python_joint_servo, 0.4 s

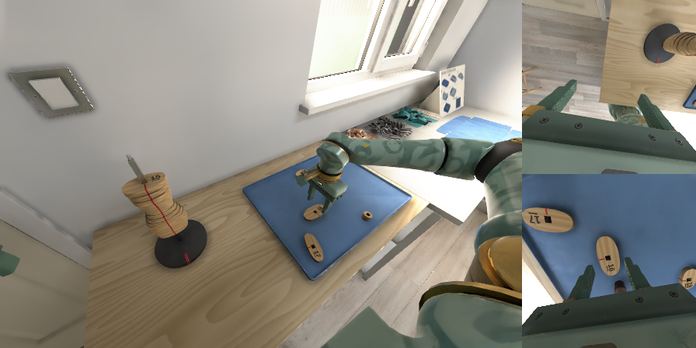R joints 83 78 -83 119 -130 96 -82, 426 -376 64, 0 -1 -100, 100 8 0, 53. L joints 139 59 -101 122 156 -120 103, 414 256 298, 0 0 -100, 0 -100 0, 110. Torso joints 219. Base. Head -28 42. Camera 194 -39 519, 66 -35 -67, -47 -88 0
right.servo_j([1.447, 1.357, -1.453, 2.068, -2.268, 1.680, -1.436])
right.gripper.move(0.053)
left.servo_j([2.422, 1.034, -1.762, 2.124, 2.728, -2.097, 1.804])
left.gripper.move(0.110)
torso.move(0.219)
base.move(0.000, 0.000, 0.000)
head.move(-0.490, 0.731)

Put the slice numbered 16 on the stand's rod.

right.servo_j([1.368, 1.328, -1.476, 2.028, -2.290, 1.575, -1.379])
